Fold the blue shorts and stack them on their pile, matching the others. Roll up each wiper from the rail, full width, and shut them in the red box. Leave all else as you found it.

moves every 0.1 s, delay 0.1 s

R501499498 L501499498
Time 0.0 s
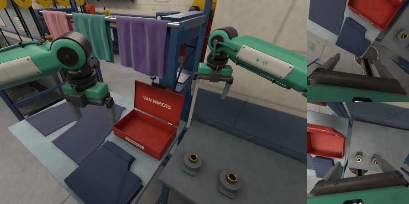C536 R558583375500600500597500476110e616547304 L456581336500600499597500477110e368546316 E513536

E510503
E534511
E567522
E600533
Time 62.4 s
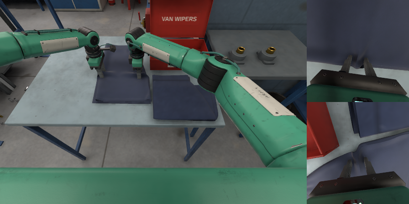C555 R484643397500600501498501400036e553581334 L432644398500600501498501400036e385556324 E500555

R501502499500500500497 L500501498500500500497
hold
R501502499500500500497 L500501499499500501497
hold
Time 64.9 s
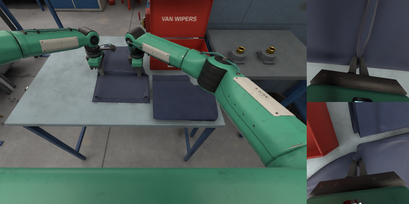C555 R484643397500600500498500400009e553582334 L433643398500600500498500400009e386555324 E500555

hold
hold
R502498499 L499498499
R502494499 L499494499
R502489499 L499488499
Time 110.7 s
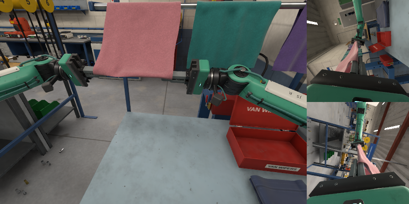C532 R509543360401500514492418443002e634569297 L463544367599501485508583556002e357554298 E508532

R502499499551500494500 L500499498552500492500
R501499498551500493500 L500499498551500493500
R501499498551501493500 L500499499551500493500
R501499498551501494500 L500499499551500493500
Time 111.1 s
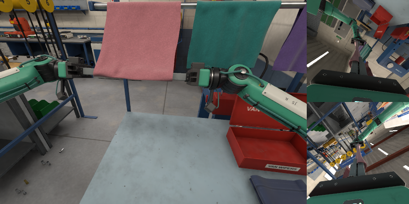C532 R509543360401500514486480403002e631578299 L463544367599501485514521597002e357558298 E508532

R502499499551500494500 L501499499551500493500e502509504
R502499499551500494500 L501499499551500493500
R502499499551500494500e489521503 L500499498551500492500e502508503
R501500498551500493500 L500499498551500492500
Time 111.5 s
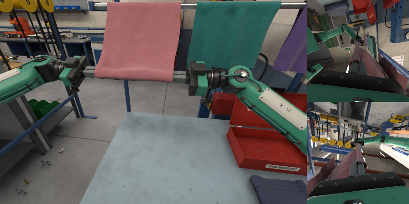C532 R509543360401499514488552415002e626587300 L463544367599501486513449585002e357562299 E508532

R501499498551500493500 L500498498551500493500
R501499498548500494500 L500499499548500494500
R502499499543501495500 L500499499543500494500e503507504
R502499498534501496500 L501499499534500495500
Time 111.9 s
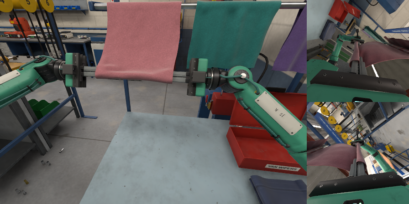C532 R509543360401500514496595470002e621595301 L463544367599500486505405530002e358566300 E508532

R502499498524500497500 L501498498525500497500
R501499498513500498500 L500499498514500498500
R501499499505500499500 L500499499
hold
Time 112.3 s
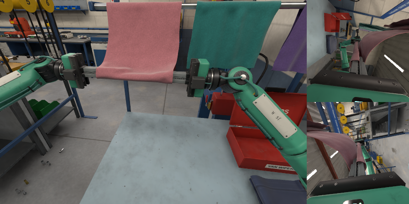C532 R508543360401500514500600500002e619597302 L463544367599500485500400500002e358567300 E508532

hold
hold
hold
hold
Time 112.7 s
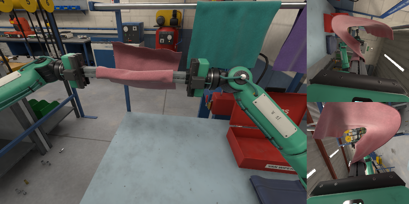C532 R509543360401500514500600500002e619597302 L463544367599500485500400500002e358567300 E508532

hold
hold
hold
hold
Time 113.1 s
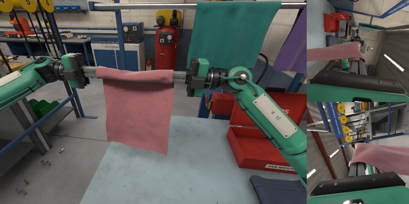C532 R509543360401500514500600500002e619597302 L463544367599500485500400500002e358567300 E508532

hold
hold
hold
hold
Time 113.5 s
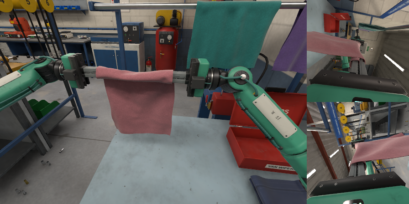C532 R509543360401500514500600500002e619597302 L463544367599500485500400500002e358567300 E508532

hold
hold
hold
hold
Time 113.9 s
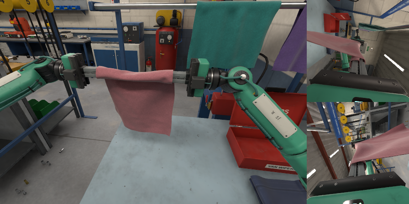C532 R509543360401500514500600500002e619597302 L463544367599500485500400500002e358567300 E508532

hold
hold
hold
hold
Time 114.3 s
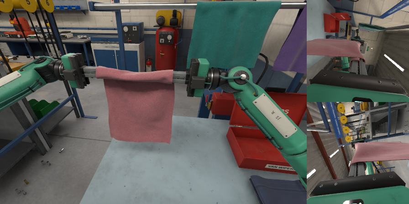C532 R509543360401500514500600500002e619597302 L463544367599500485500400500002e358567300 E508532

hold
hold
hold
hold
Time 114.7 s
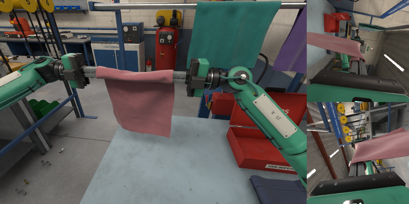C532 R509543360401500514500600500002e619597302 L463544367599500485500400500002e358567300 E508532

hold
hold
hold
hold
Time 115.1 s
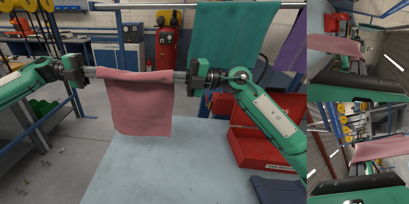C532 R509543360401500514500600500002e619597302 L463544367599500485500400500002e358567300 E508532

hold
hold
hold
hold
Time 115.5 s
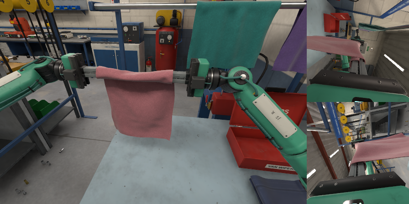C532 R509543360401500514500600500002e619597302 L463544367599500485500400500002e358567300 E508532

hold
hold
hold
hold
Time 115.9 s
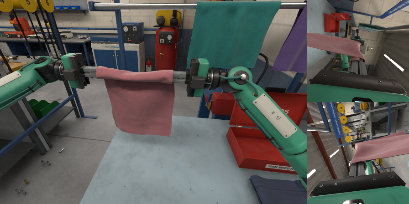C532 R509543360401500514500600500002e619597302 L463544367599500485500400500002e358567300 E508532

hold
hold
hold
hold
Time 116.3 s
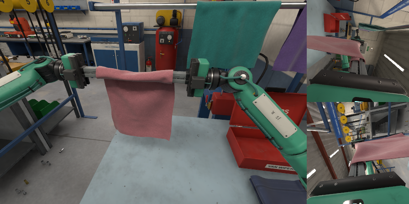C532 R509543360401500514500600500002e619597302 L463544367599500485500400500002e358567300 E508532

hold
hold
hold
hold
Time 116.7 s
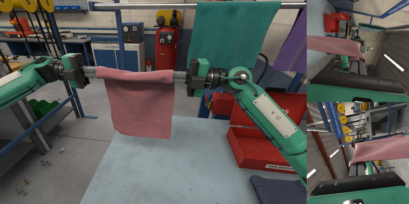C532 R509543360401500514500600500002e619597302 L463544367599500485500400500002e358567300 E508532

hold
hold
hold
hold
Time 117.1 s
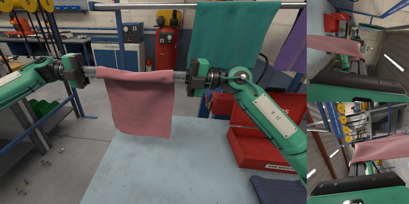C532 R509543360401500514500600500002e619597302 L463544367599500485500400500002e358567300 E508532

hold
hold
hold
hold
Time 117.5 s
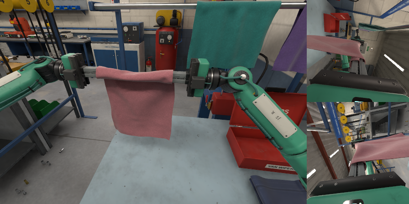C532 R509543360401500514500600500002e619597302 L463544367599500485500400500002e358567300 E508532

hold
hold
hold
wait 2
Re506493499
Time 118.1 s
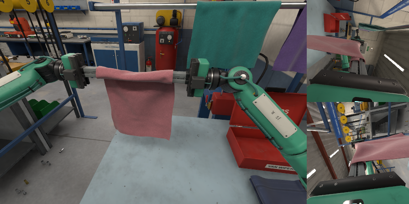C532 R509543360401500514500600500002e619597302 L463544367599500485500400500002e358567300 E508532

R501499498e516478497
Re521467496
Re521464495
R502499498e518464495
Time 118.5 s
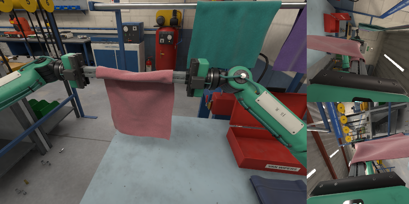C532 R508543360401500514500600500002e627585300 L463544367599500485500400500002e358567300 E508532

Re515465495
Re511467496
R501499498e509469496
Re509469495
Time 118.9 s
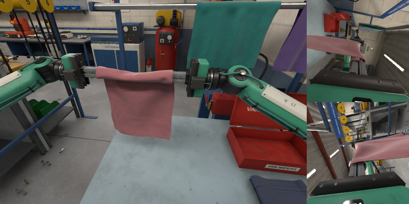C532 R509543360401500514500600500002e633571298 L463544367599500485500400500002e358567300 E508532

Re505475497
hold
hold
hold
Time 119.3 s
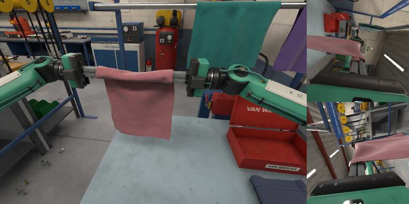C532 R509543360401500514500600500002e635564297 L463544367599500485500400500002e358567300 E508532

hold
hold
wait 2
R505499489 L504499489
R510500478499500501500 L509500477499500501500
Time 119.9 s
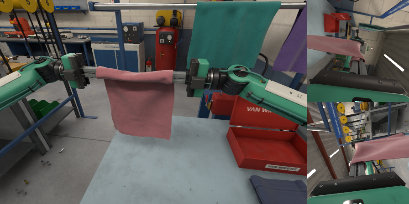C532 R509543359401500514500600500002e636564295 L463544366599500485500400500002e358567299 E508532

R516501465498500501500e520500478 L515501464498500501500
R519502457498499500500e525499471 L518502458498500500500e490497484
R519505456498499500500e523501470 L518505456498500500500
R518507459498499500500 L517507458498500501500
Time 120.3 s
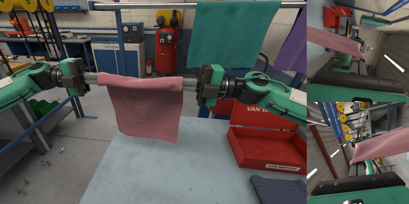C532 R516544343401499514499600497002e645564284 L470545350599500486501400503002e353566292 E508532

R517510462497500500500 L516510462498500501500
R517511464497500500500 L516511464497500500500
R516512466498499500500 L515512467497501500500
R515513468498499500500 L514514469498501500500
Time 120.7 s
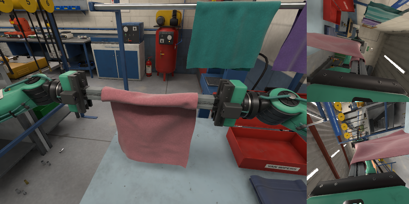C532 R522549328401500514499600493002e653567271 L476550335599500486501400508002e350567287 E508532

R514515472498499501500 L513515472498500501500
R513516475498500501500 L513516474498500501500
R512517477497500500500 L512517477498500500500
R512517479497500500500 L511518480497500500500
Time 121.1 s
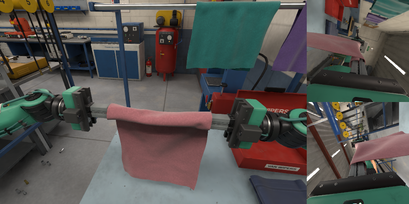C532 R528556318401499515498599489002e658571258 L482557324599500486502401511002e349568284 E508532

R511518482498499500500 L510519483497500501500
R510520486498499500500 L510520486498500501500
R510520489497500500500e503514481 L509521489498500501500
R510521491497500500500e502516482 L509521492497500501500
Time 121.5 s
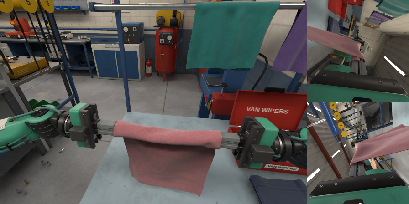C532 R532565312401500514498599485002e661575249 L486565319599500486503401515002e349570284 E508532

R508523493497500499500 L508522494497500502500
R507524496496500498500 L507524496497500503500e503512505
R505522498496500497500 L505523498498500504500e504512505
R504518499497500497500 L503519499498500504500e503508504
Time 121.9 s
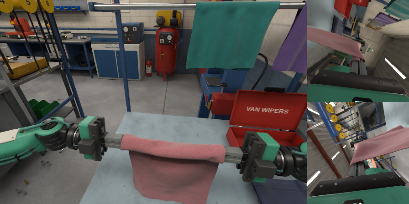C532 R535575310401503514500598480002e661578244 L489575317599504486506402518002e350575287 E508532

R502510499 L501510499
hold
hold
hold
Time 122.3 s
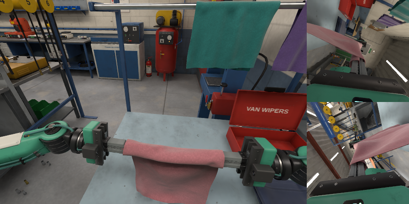C532 R536577310401504514501598479002e661578243 L490578317599505486508402520002e351575287 E508532

R500500499
hold
L499500500
hold
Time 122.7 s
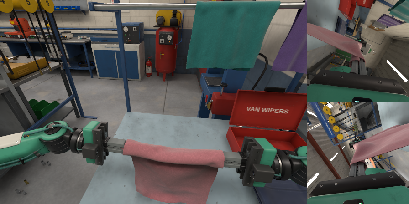C532 R536577310401504514501598479002e661578243 L490578317599505486508402519002e351575287 E508532

hold
hold
hold
hold
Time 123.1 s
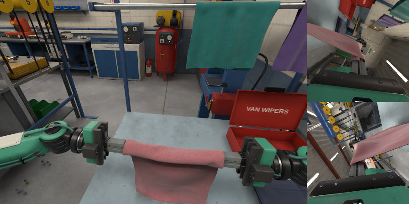C532 R536577310401504514501598479002e661578243 L490578317599505486508402520002e351576287 E508532

hold
hold
hold
hold
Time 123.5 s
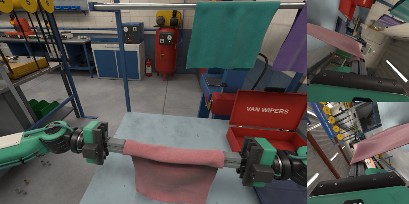C532 R536577310401504514501598479002e661578243 L490578317599505486508402520002e351576287 E508532

E499501
E494516
E483542
E473568
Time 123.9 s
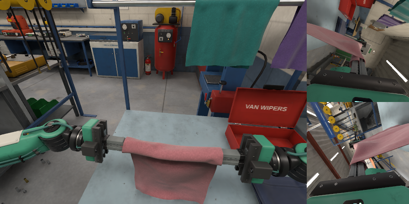C535 R534576312401504512502598479002e661577247 L488577317599505488508402520002e349574284 E507535

E469577
E475562
hold
hold
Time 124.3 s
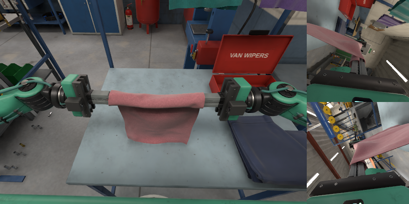C551 R525572317400504502504598479002e658573267 L479572318600505498506402520002e345570270 E500551

hold
hold
hold
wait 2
R500499505500500499500 L499500505499500501500
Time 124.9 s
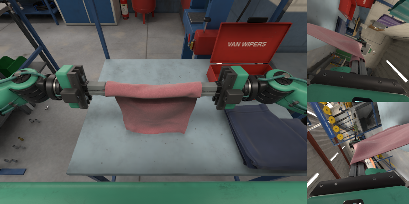C552 R524571318400504501504598479002e658572268 L478572318600505499505402520002e344569269 E500552

R500500512499500498500 L499500512
R500502519498500497500 L500502519499500502500
R500505524498500496500 L500504524498499503500
R500507525499500495500 L500506525498499504500
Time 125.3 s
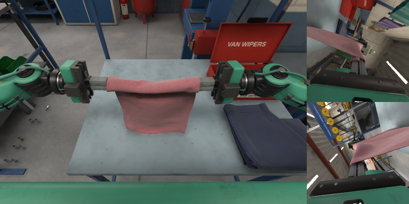C552 R524572325400508501508597477002e656573273 L478573326600508499508403523002e346570274 E500552

R499508524499500495500 L499508525499500505500
R499510523499500495500 L499511524499500505500
R500513523499501495500e493497516 L500513523499499505500
R500516523499501495500 L500516522499499505500
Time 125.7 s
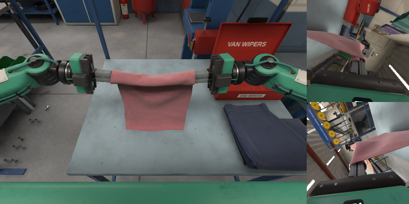C552 R524577336401515500515596476002e653573280 L478578336599515499515404524002e349571281 E500552

R500517522499501495500 L500518522499500505500
R500520521498500495500 L500520521498500505500e508500516
R500523520498500495500 L500522520499499505500
R500525519499500495500 L500524519499499505500
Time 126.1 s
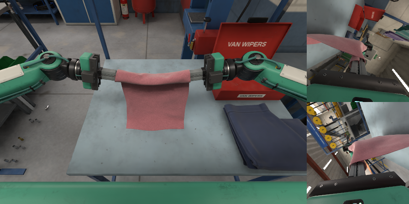C552 R524586345402522500521594473002e650574286 L478587346598522499521406526002e352572287 E500552

R500526518499501495500 L500526517499500505500
R500523514499501496500 L500522514499500504500
R501517509 L500517509499499503500
R501508504500500498500 L500509504
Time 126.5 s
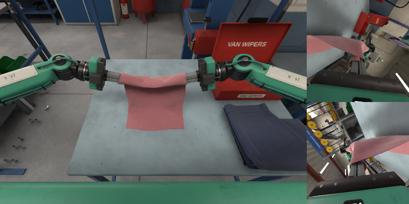C552 R524596351404527500526593472002e647577289 L478597352596527499526408528002e355574291 E500552

hold
R500499499
hold
hold
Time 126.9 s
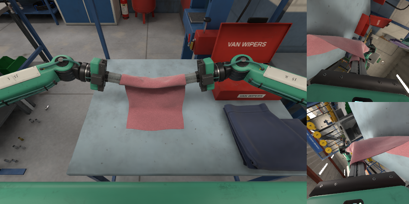C552 R524597352404528500527592472002e647577290 L478598352596527500526408528002e356575291 E500552

hold
hold
R499498499
hold
